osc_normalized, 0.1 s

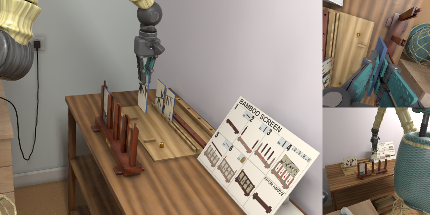R 533 -443 322, 0 0 -100, -71 70 -1, 4. Base. Camera -718 -955 849, 85 30 -43, 37 -92 10

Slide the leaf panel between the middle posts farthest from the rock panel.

[-0.081, 0.083, 0.051, 0.000, 0.000, 0.000, 1.00, 0.000, 0.000, 0.000]
